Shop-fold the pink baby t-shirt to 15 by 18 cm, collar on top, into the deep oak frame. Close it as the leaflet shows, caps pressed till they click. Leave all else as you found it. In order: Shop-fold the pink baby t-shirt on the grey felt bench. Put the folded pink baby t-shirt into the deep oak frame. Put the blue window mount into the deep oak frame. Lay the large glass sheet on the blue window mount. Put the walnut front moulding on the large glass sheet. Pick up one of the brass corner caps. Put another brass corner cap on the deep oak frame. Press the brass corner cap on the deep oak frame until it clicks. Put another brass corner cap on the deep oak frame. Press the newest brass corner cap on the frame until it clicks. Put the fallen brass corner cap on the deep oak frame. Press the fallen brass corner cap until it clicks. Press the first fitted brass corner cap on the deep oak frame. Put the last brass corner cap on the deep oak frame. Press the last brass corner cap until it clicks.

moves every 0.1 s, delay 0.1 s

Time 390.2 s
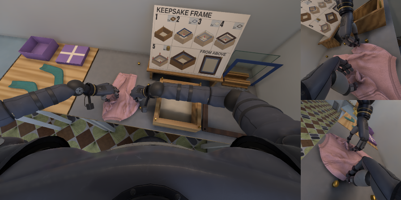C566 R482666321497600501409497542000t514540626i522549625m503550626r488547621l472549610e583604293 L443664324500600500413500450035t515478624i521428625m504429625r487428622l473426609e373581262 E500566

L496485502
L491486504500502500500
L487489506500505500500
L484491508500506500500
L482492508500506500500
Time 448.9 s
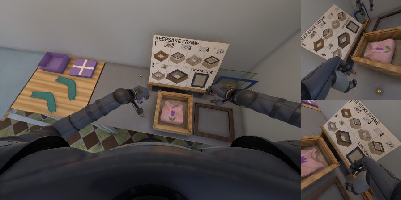C566 R588659323500600500474500596030t514524624i521569625m504570625r487570622l472572609e637568246 L492668322500600505427504432019t515470625i521436625m504436625r487435621l472434609e405617260 E500566

L530504500509505499500t500494498i500503499m500502499
L530505500509505499500t500498500i500501500m500501500
R500500500 L531505500510504499500t500494498i500504499m500502499
L530505500510504499500t501491497i500506498m500503499
L530505500509505499500t500499500i501500500m501500500
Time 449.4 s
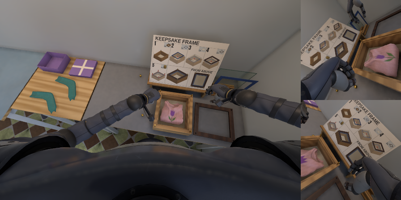C567 R588659323500600500474500596030t514524624i521569625m504570625r487570622l472572609e637568246 L508670323503597522422516440009t515464623i521440625m504439625r487439621l473437609e417623259 E500566

L530507499508505499500t500498500i500500501m500501500e521506499
L529509500507503499500t500496499i500501500m500501500e522506499
L525514502505502499500t499505502i500499501m500501501
L523520503t499507502m500500501
L521522504i500498501
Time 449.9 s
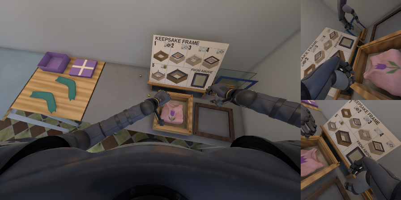C566 R588659323500600500474500596030t514524624i521569625m504570625r487570622l472572609e637568246 L523676324506594534419524447006t515461623i521441625m504440625r487439621l473437609e429626258 E500566

L521522503
L517524503
L513525503
L507523502
L502519501
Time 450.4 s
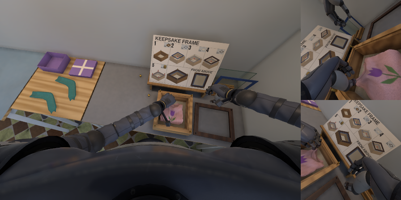C566 R588659323500600500474500596030t514524624i521569625m504570625r487570622l472572609e636568246 L532689326506594534419524447012t515467625i521440626m504440625r487439621l473437609e442628258 E500566

L499514500
L499509501
L500504500
hold
hold
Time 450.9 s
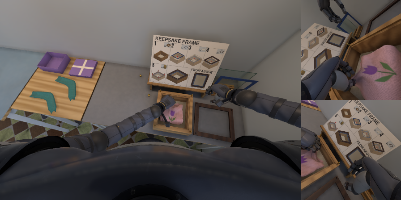C566 R588659323500600500474500596030t514524624i521569625m504570625r487570622l472572609e637568246 L532695326506594534419524447012t515467625i521440626m504440625r487439621l473437609e446628257 E500566

hold
L499502501
L499504501
L500506501
L500509501
L499511501
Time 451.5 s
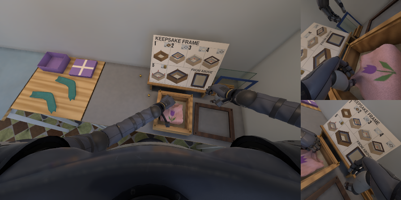C566 R588659323500600500474500596030t514524624i521569625m504570625r487570622l472572609e637568246 L532696327506594534419524447012t515467625i521440626m504440625r487439621l473437609e447628257 E500566

L499511501
L499509502
L498507502
L498505502
L498503501
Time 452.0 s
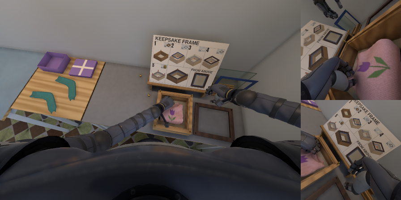C566 R588659323500600500474500596030t514524624i521569625m504570625r487570622l472572609e637568246 L532701327506594534419524447012t515467625i521440626m504440625r487439621l473437609e450628258 E500566

L499502501
hold
Lt501500500
hold
hold
L500494499
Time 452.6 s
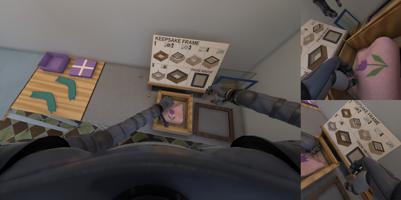C566 R588659323500600500474500596030t514524624i521569625m504570625r487570622l472572609e637568246 L532702328506594534419524447012t515466625i521440626m504440625r487439621l473437609e450628258 E500566

L500488498
L500481497
L499475496
L496470496
L492468496
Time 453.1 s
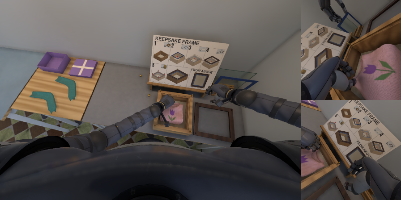C566 R588659323500600500474500596030t514524624i521569625m504570625r487570622l472572609e637568246 L531693326506594534419524447012t515467625i521440626m504440625r487439621l473437609e445628257 E500566

L490467496
L489469496e478497505
L482476497497498501500
L474484499494497501500
L469489499492496501500
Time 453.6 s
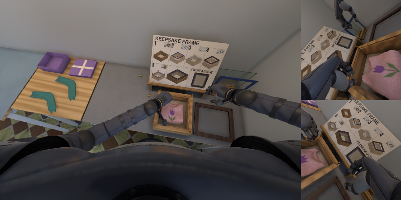C566 R588659323500600500474500596030t514524624i521569625m504570625r487570622l472572609e637568246 L524677324505595531419522445012t515467625i521440626m504440625r487439621l473437609e433627258 E500566

L467490500492496501500
L467490500492496500500
L467491499492496500500
L467491499491496501500
L467491499491496501500
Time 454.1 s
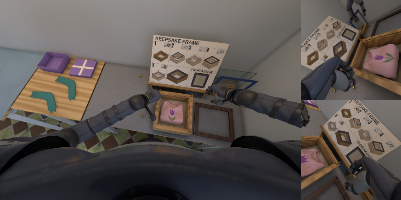C566 R588659323500600500474500596030t514524624i521569625m504570625r487570622l472572609e637568246 L506672323502599517424513437012t515467625i521440626m504440625r487439621l473437609e419623260 E500566

L467491499492496501500
L468491499492496501500
L473492499493497501500
L478494500495498501500
L485496500496498501500
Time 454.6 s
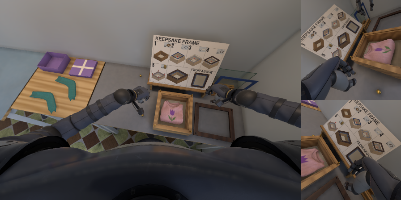C566 R588659323500600500474500596030t514524624i521569625m504570625r487570622l472572609e637568246 L490668322500600503428502431012t515467625i521440626m504440625r487439621l473437609e406617260 E500566

L490497500497498500500
hold
hold
hold
hold
Re499505496
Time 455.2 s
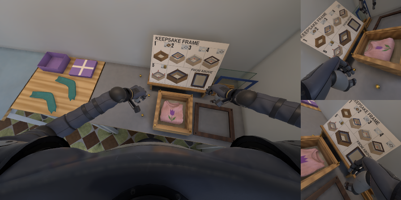C566 R588659323500600500474500596030t514524624i521569625m504570625r487570622l472572609e637568246 L486667322500600500429500429012t515467625i521440626m504440625r487439621l473437609e402615261 E500566

Re498510491
Re498511489
Re497513489
Re496515488
Re495517486
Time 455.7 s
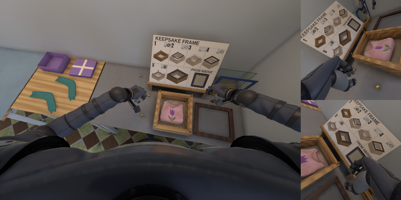C566 R588659323500600500473500596030t514524624i521569625m504570625r487570622l472572609e636572242 L486667322500600500429500429012t515467625i521440626m504440625r487439621l473437609e402615261 E500566

Re493519485
Re491521484 L499500500
Re489524483
Re486527482
Re482530481
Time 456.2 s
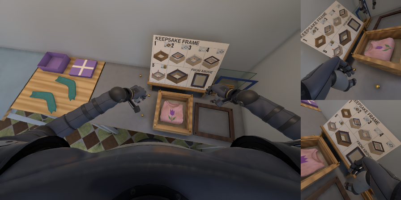C566 R588659323500600500474500596030t514524624i521569625m504570625r487570622l472572609e632583234 L486667322500600500429500429012t515467625i521440626m504440625r487439621l473437609e402615261 E500566

Re479532481
Re475533482
Re471534484
R500500500e468534486
Re465534489
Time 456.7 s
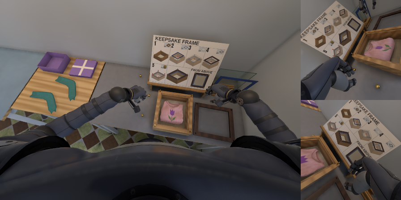C566 R588659323500600500473500596030t514524624i521569625m504570625r487570622l472572609e619600224 L486667322500600500429500429012t515467625i521440626m504440625r487439621l473437609e402615261 E500566

Re467529493
hold
hold
hold
hold
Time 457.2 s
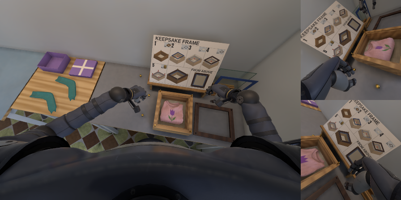C566 R588659323500600500473500596030t514524624i521569625m504570625r487570622l472572609e608611221 L486667322500600500429500429012t515467625i521440626m504440625r487439621l473437609e402615260 E500566

hold
hold
Re500506500 L500499500e498503504
R500499500e501509500 Le497506505
Re503510500 Le498509504
Re504510501 Le498511503
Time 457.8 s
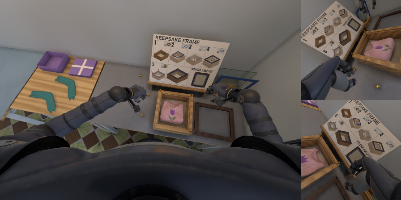C566 R588657323500600501474499596030t514524624i521569625m504570625r487570622l472572609e608611221 L486665322500600500429500429012t515467625i521440626m504440625r487439621l473437609e402614262 E500566

Re505512501 Le498513504
Re506513502 Le498514505
Re506514502 Le498515506
Re506515503 Le498516506
R500499500e506515503 Le498517506
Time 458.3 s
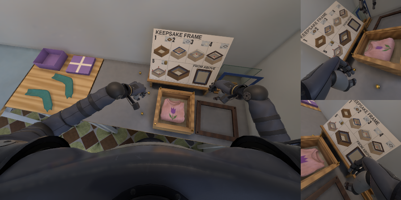C566 R588649323500600500473500596030t514524624i521569625m504570625r487570622l472572609e610609222 L486656322500600500429500429012t515467625i521440626m504440625r487439621l473437609e400613264 E500566

Re507515504 Le499517507
Re507516505 Le499517508
Re507516505 Le499517508
Re507516505 Le500517508
R500500500e507515506 Le500517508
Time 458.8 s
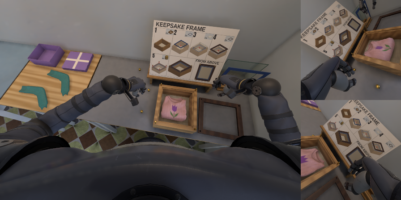C566 R588637323500600501474499596030t514524624i521569625m504570625r487570622l472572609e614606224 L486645322500600500429500429012t515467625i521440626m504440625r487439621l473437609e400611267 E500566

Re507515506 Le501517509
Re506515507 L500500500e501516509
R500500500e505513506 Le501514508
Re505511505 Le501512507
Re504508504 Le501510506
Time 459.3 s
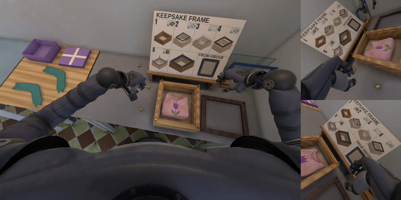C567 R588627323500600500474500596030t514524624i521569625m504570625r487570622l472572609e617603227 L486634322500600500429500429012t515467625i521440626m504440625r487439621l473437609e400609271 E500566

Re503507504 L500501500e501508505
R500501500 Le501505504
hold
hold
hold
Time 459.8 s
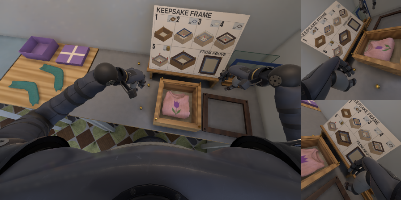C567 R588622323500600500474500596030t514524624i521569625m504570625r487570622l472572609e619602229 L486629322500600500429500429012t515467625i521440626m504440625r487439621l473437609e400608274 E500566

hold
R505498502500502500500r500498500l500498500
R511496506500503500500t501505499i500498500m500499500
R518493509500504500500t501502500m500498500
R524492511500506500500t501504500
R528490513500507500500t500499500i500501500m501500500
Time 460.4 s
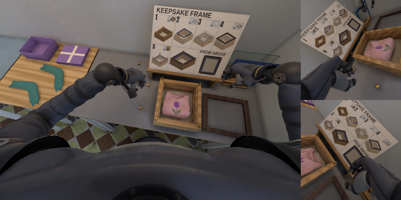C566 R592620325500600500477500597026t515527624i521568625m504569625r487568621l472570609e620601230 L486630322500600500429500429012t515467625i521440626m504440625r487439621l473437609e400608274 E500566

R530489515500507500500t500499500i500500501m500499500
R532488515500508500500i500499500
R532488515500508500500i500499500
R531488515500508499500
R531488515500508499500
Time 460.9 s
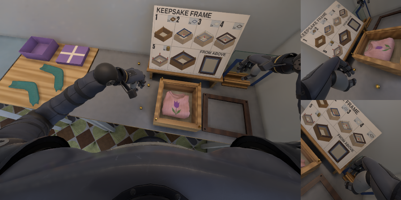C566 R608614332500600500491500600026t515526624i521567625m504567625r487568621l472570609e623597236 L486630322500600500429500429012t515467625i521440626m504440625r487439621l473437609e400608273 E500566

R532488515500507500500
R531489516500507500500
R529496519500507499500
R528503522500507499500
R527506524500507500500
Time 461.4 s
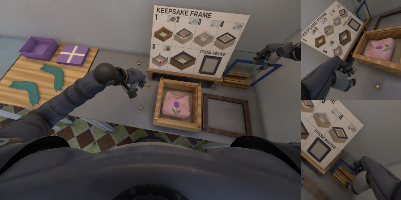C566 R625609341500600500505500600026t515526624i521567625m504567625r487568621l472570609e627591244 L486630322500600500429500429012t515467625i521440626m504440625r487439621l473437609e400608274 E500566

R526506524501507500500
R522506520501506499500
R517505516501504499500
R512503511501503500500
R507502507500502500500
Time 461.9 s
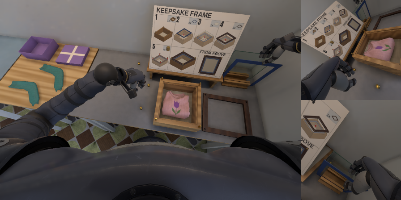C567 R638612353500600500516500599026t515526624i521567625m504567625r487568621l472570609e627589254 L486630322500600500429500429012t515467625i521440626m504440625r487439621l473437609e400608273 E500566

R503501504
hold
hold
hold
R500504499t500501500i500499500r500497500l500497500
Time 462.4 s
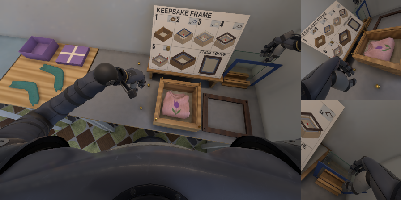C566 R640613355500600499517501598026t515526624i521567625m504567625r487568621l472570609e627588256 L486630322500600500429500429012t515467625i521440626m504440625r487439621l473437609e400608273 E500566

R500509499t500506499i500497499m500498499
R500511500t500501500i500499500m500499500
R500511500t500505499i500497500m500498500
R500511500t500500501i500499501
R500511499t500503500i500499500
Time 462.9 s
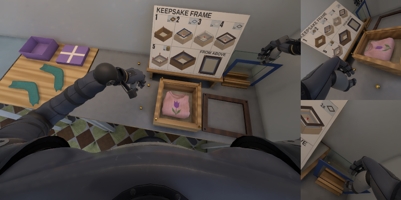C566 R640618355500600500517500598020t515530624i521565625m504566625r487565621l472567609e626590255 L486630322500600500429500429012t515467625i521440626m504440625r487439621l473437609e400608273 E500566

R499511499t500499501m500499500
R499510500
R500506500
Rt500499500
hold
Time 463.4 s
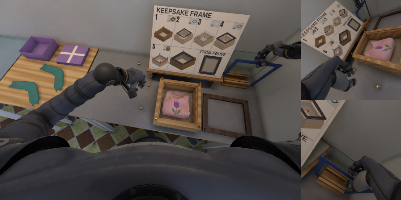C566 R640622354500600500517500598020t515529624i521564625m504564625r487565621l472567609e625592254 L486630322500600500429500429012t515467625i521440626m504440625r487439621l473437609e400608273 E500566

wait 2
Rt500505500i500496500m500496500r500496500l500496500
Rm500495500r500495500l500495500
Rt500505500i500495500r500495500l500495500
Rt500505500i500495500m500495500r500495500l500495500
Rt500505500i500495500m500495500r500495500l500495500
Rt500505500i500495500m500495500r500495500l500495500
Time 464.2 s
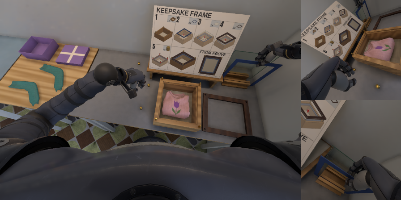C566 R640622354500600500517500598009t515535625i521559625m504559625r487559622l472561609e625592254 L486630322500600500429500429012t515467625i521440626m504440625r487439621l473437609e400608274 E500566

Rt500505500i500495500m500495500r500495500l500495500
Rt500505500i500495500m500495500r500495500l500495500
Rt500504498i500498499m500500499r500495500l500495500
Rt501510496i500497498m500500499r500498499
Rt501515493i500495497m500498498r501497499
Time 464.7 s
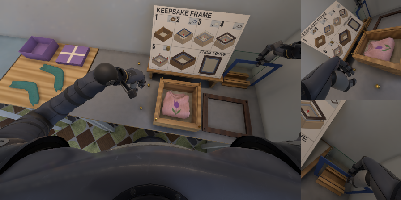C566 R640622354500600500517500598000t515538625i521553626m504553626r487553622l472553609e625592254 L486630322500600500429500429012t515467625i521440626m504440625r487439621l473437609e400608274 E500566

hold
Rt501515495i499494498m500497499
hold
Rr500497498
hold
Rl501498499
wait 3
R500497500
R500494500
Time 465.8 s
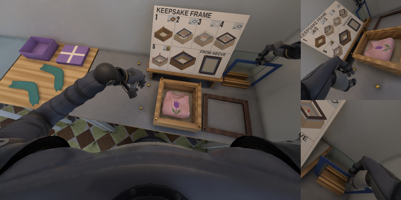C566 R640622354500600499517501599000t515540624i520553625m504553625r487553622l472552609e625592254 L486630322500600500429500429012t515467625i521440626m504440625r487439621l473437609e400608274 E500566

R500489500i500495498l500499500
R499486500
R499484500
R500483500
R500482500
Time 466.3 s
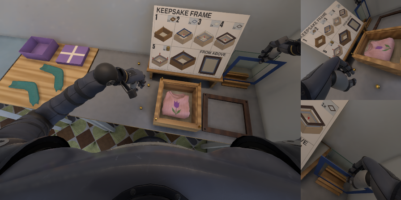C566 R640617354500600499517500599000t515540624i521553625m504553625r487553622l472552609e626590255 L486630322500600500429500429012t515467625i521440626m504440625r487439621l473437609e400608274 E500566

R500483500
R500486500t501513495i500492497m501497498r500499500
R500489500
R500493499
R500495500
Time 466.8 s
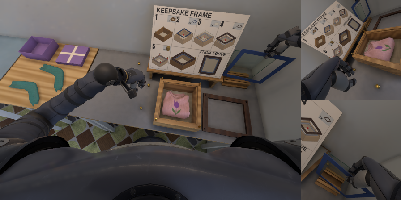C566 R640609355500600500517500598000t516541624i521555625m504553625r487552622l472551609e627587256 L486630322500600500429500429012t515467625i521440626m504440625r487439621l473437609e400608274 E500566

R500497500
hold
hold
Rt500512495r501498499
R500499499
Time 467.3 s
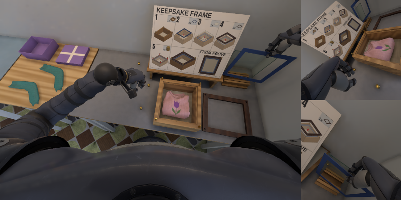C566 R640607354500600500517500598000t516541624i521555625m504553624r487552622l472551609e628586257 L486630322500600500429500429012t515467625i521440626m504440625r487439621l473437609e400608273 E500566

R499496496500499500500
R497493492500497500500
R496489486500495500500
R495486482500494500500
R493485481500493500500
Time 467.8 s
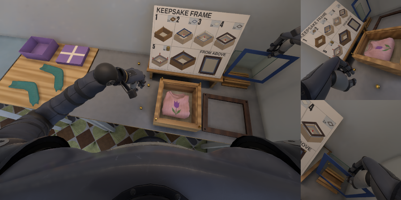C567 R639605351500600500513500599000t516541624i521554625m504553624r488551621l472551609e629585253 L486630322500600500429500429012t515467625i521440626m504440625r487439621l473437609e400608273 E500566

R491486481500492500500
R490489482500490500500
R489491485500489500500
R487494487499489501500
R486495488499489501500
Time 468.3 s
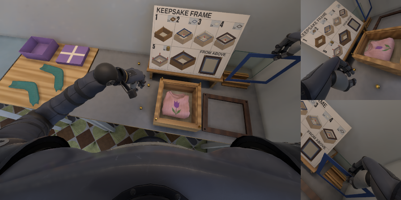C566 R634598342501600500497500600000t516541624i521554625m504553624r488551621l472551609e631584246 L486630322500600500429500429012t515467625i521440626m504440625r487439621l473437609e400608274 E500566

R486496488500488500500
R486496488500488500500
R486497488499488500500
R486497489500488500500
R484498490500488501500
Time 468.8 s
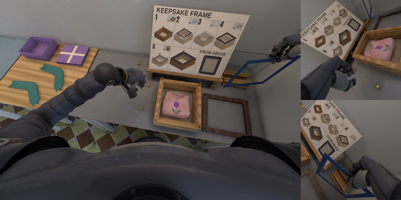C566 R627596335501600500475500597000t516541624i521554625m504553624r488551621l472551609e630585244 L486630322500600500429500429012t515467625i521440626m504440625r487439621l473437609e400608274 E500566

R483498491500488501500
R482498491500488501500
R481498491500488501500
R481499492500488501500
R480499493501488501500
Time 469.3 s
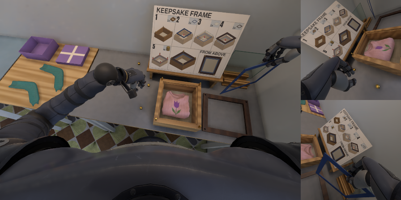C566 R618595330499600501454499589000t516541624i521554625m504553624r488551621l472551609e629587242 L486630322500600500429500429012t515467625i521440626m504440625r487439621l473437609e400608273 E500566

R479499493501489502500
R478499493501489502500
R478500494501489502500
R478500494501490503500
R479500494501491503500
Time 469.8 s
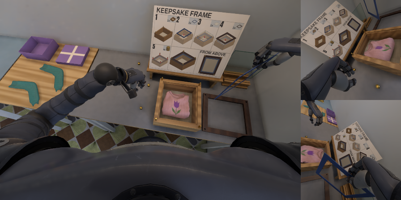C566 R606595326497600502436496577000t516541624i521554625m504553624r488551621l472551609e628589243 L486630322500600500429500429012t515467625i521440626m504440625r487439621l473437609e400608274 E500566

R481499493501491502500
R482499492501490502500
R483499491501490502500
R483499491501490502500
R483498491501489501500
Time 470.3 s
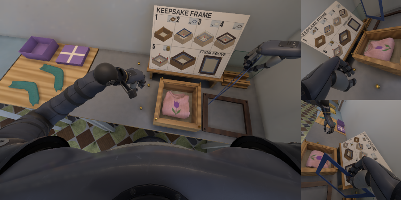C566 R596594323492600503424492564000t516541624i521554625m504553624r488551621l472551609e627592243 L486630322500600500429500429012t515467625i521440626m504440625r487439621l473437609e400608274 E500566

R482498491501488501500
R481499492501489501500
R481499493501489501500
R481499493501489501500
R480499493501489502500
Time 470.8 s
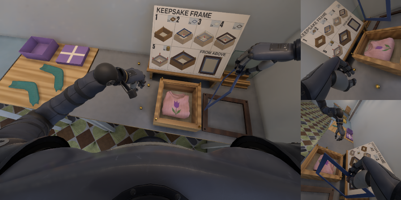C566 R586594318490599503412490547000t516541624i521554625m504553624r488551621l472551609e626592244 L486630322500600500429500429012t515467625i521440626m504440625r487439621l473437609e400608274 E500566

R479500493501489502500
R477500494501489502500
R476500495501489502500
R476501496501490503500e494507512
R475501496501490503500
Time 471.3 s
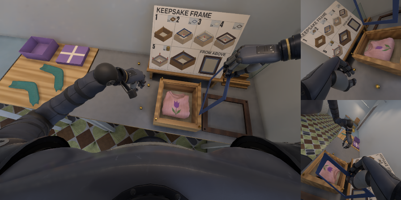C566 R574594315486599503405486528000t516541624i521554625m504553624r488551621l472551609e625593249 L486630322500600500429500429012t515467625i521440626m504440625r487439621l473437609e400608274 E500566

R474502497501490504500
R474502497502491504500i499491496
R474502497502492504500
R474502498501493504500
R473504500501495505500
